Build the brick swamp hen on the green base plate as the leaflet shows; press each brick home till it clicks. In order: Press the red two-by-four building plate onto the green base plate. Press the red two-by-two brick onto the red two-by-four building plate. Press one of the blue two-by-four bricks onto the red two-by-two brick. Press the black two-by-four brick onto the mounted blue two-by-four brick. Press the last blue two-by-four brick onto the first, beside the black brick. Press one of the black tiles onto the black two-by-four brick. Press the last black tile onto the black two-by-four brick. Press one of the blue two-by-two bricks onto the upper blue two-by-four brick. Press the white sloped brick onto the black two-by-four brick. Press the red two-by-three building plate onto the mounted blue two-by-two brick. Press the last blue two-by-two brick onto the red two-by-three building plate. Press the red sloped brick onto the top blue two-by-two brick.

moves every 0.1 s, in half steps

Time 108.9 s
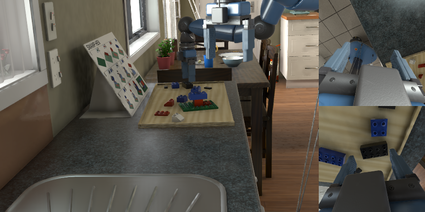C515 R524600728500600499475501597077e597544694 L537545516500600500425500566094e606512548

R499500506502500499500
R502500499
hold
hold
hold
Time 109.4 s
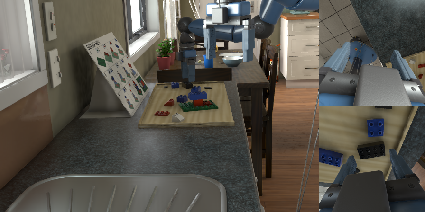C515 R524600729500600500475500597077e596544694 L537545516500600500425500566094e606511548

R500514500
R500528500
R497530500
R500524500
R500512500
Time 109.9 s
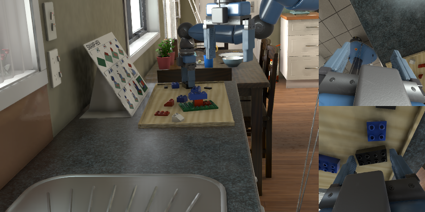C515 R524607729500600500475500597077e596544695 L537545516500600500425500566094e606511548

hold
R500500500
hold
R500500500500500500460
R500498500500500500460
R500498500500500500460
hold
